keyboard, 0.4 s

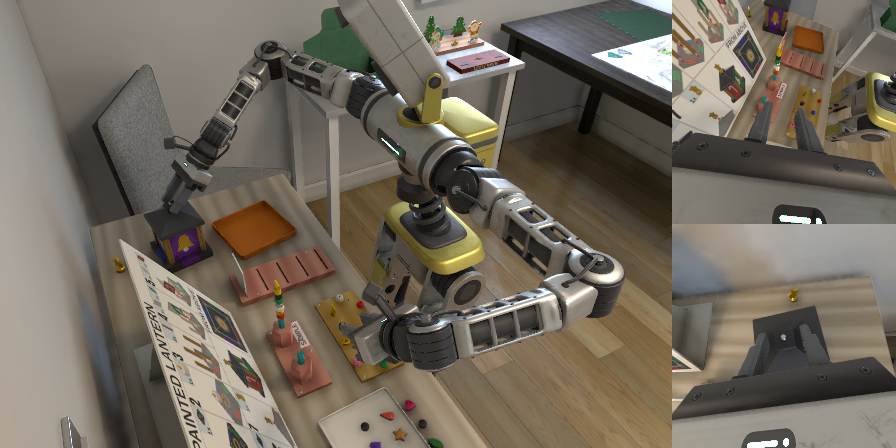R -426 836 1098, -58 71 -41, -57 0 82, 44. L 25 741 620, -48 58 66, 81 0 59, 32. Base. Camera 1003, -1 64 77, 100 1 0

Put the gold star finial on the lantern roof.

R> d3 r28 w2 i1 e2
